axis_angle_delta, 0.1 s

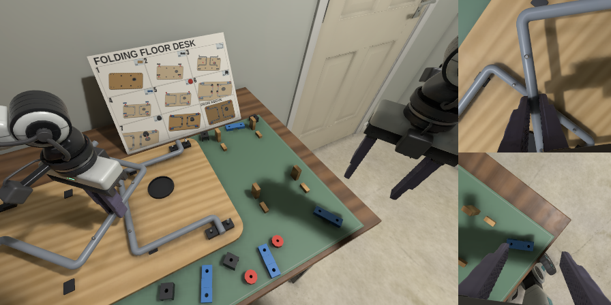R 360 -340 163, 1 0 -100, -68 -73 0, 78. L 415 207 88, 0 -1 -100, 42 91 -1, 15. Base. Camera 148 -11 536, 66 -10 -74, -14 -99 0

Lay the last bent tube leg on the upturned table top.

right position: 0.0 0.0 0.0
left position: 0.0 2.9 -0.2; rotation: 0.04 -0.01 1.00 12.5; gripper: 0.7
base: 0.0 0.0 0.0
